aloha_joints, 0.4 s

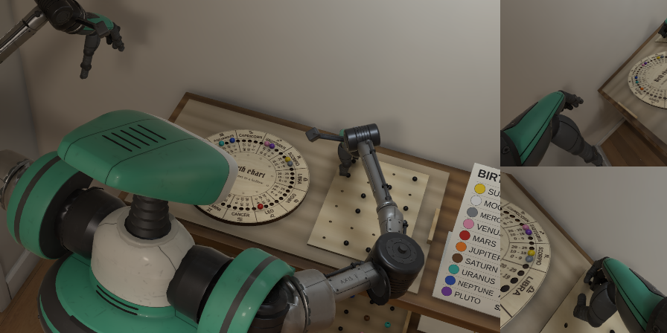R joints 89 33 -78 75 68 -56 18, 675 -99 43, 0 1 -100, 90 44 1, 12, tips 17 28 106, 18 66 108, 6 44 74, -10 40 66, -21 39 60. L joints 100 93 -53 116 91 -88 23, 431 397 286, 0 1 -100, -100 0 0, 96, tips 15 12 123, 21 -106 124, 4 -106 125, -13 -107 122, -28 -104 102. Torso joints 190. Base. Camera -614 -561 1414, 61 33 -72, 53 -85 5
[1.750, 1.631, -0.929, 2.027, 1.593, -1.540, 0.403, 1.00, 0.015, 0.012, 0.123, 0.021, -0.106, 0.124, 0.004, -0.106, 0.125, -0.013, -0.107, 0.122, -0.028, -0.104, 0.102, 1.546, 0.573, -1.370, 1.314, 1.190, -0.972, 0.323, 0.12, 0.017, 0.028, 0.106, 0.018, 0.066, 0.108, 0.006, 0.044, 0.074, -0.010, 0.040, 0.066, -0.021, 0.039, 0.060, 0.190, 0.000, 0.000, 0.000]

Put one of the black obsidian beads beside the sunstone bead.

[1.750, 1.630, -0.929, 2.026, 1.592, -1.541, 0.403, 1.00, 0.015, 0.012, 0.123, 0.021, -0.106, 0.124, 0.004, -0.106, 0.125, -0.013, -0.107, 0.122, -0.028, -0.104, 0.102, 1.520, 0.603, -1.346, 1.279, 1.262, -0.945, 0.172, 0.12, 0.018, 0.028, 0.107, 0.017, 0.066, 0.108, 0.006, 0.044, 0.074, -0.010, 0.040, 0.066, -0.022, 0.040, 0.059, 0.190, 0.000, 0.000, 0.000]
